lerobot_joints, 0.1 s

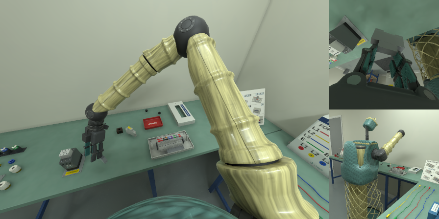R joints 124 5 54 109 -31 -38 111, 524 234 150, -28 34 -90, -76 -65 -1, 43. Torso joints 674. Base. Camera 133 -26 675, 75 -23 -62, -30 -96 0
{"j1.pos": 123.8, "j2.pos": 4.5, "j3.pos": 54.5, "j4.pos": 109.1, "j5.pos": -30.9, "j6.pos": -37.8, "j7.pos": 110.7, "grip.pos": 38, "t1.pos": 674.4, "forward.pos": 0.0, "left.pos": 0.0, "turn_left.pos": 0.0}

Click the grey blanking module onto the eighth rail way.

{"j1.pos": 128.7, "j2.pos": 7.8, "j3.pos": 55.6, "j4.pos": 112.3, "j5.pos": -34.9, "j6.pos": -40.6, "j7.pos": 107.4, "grip.pos": 30, "t1.pos": 674.6, "forward.pos": 0.0, "left.pos": 0.0, "turn_left.pos": 0.0}
